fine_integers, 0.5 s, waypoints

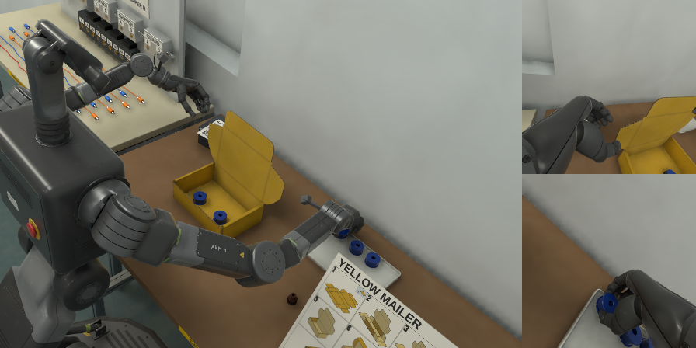R 697 -310 27, 17 3 -98, 97 16 17, 27, tips 16 28 123, 21 70 125, 4 71 125, -12 65 122, -28 67 110. L 548 211 223, -1 -77 -64, -100 1 0, 36, tips 15 -21 125, 21 -72 125, 4 -72 125, -13 -73 122, -27 -74 109. Base. Camera -322 -838 1171, 57 49 -66, 73 -68 12
69675,-30956,2695,19580,23017,2021,2693,1557,2844,12343,2108,6963,12532,385,7112,12520,-1218,6543,12195,-2757,6714,10967,54806,21059,22330,16865,-17112,7929,3608,1479,-2100,12458,2054,-7181,12522,396,-7234,12546,-1267,-7278,12155,-2699,-7444,10897,0,0,0

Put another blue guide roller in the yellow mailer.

69642,-30918,3210,19580,23020,2015,1312,1533,3885,12061,2085,5969,12332,441,6497,12319,-1218,6439,12192,-2756,6609,10963,54818,21060,22320,16870,-17110,7918,3621,1505,-2056,12428,2053,-7182,12496,400,-7271,12495,-1265,-7198,12155,-2708,-7380,10896,1,-3,0
